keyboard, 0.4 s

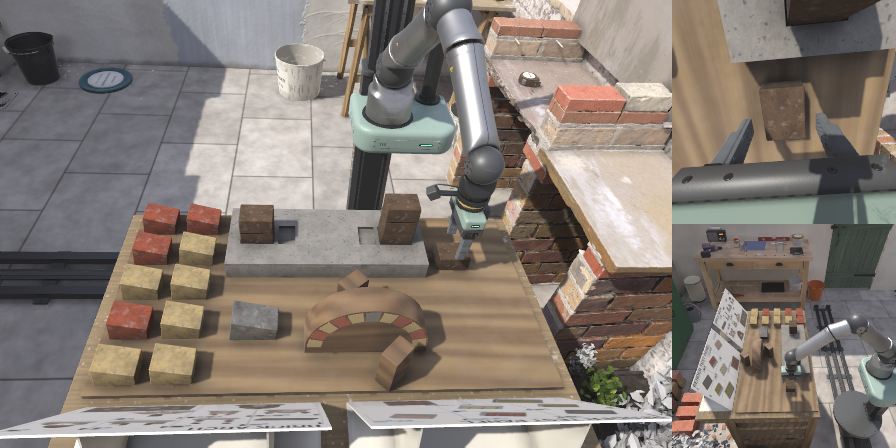R 334 774 746, 0 100 0, -5 0 100, 72. Base. Camera 858, 5 70 71, 100 -7 0

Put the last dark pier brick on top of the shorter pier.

> f5
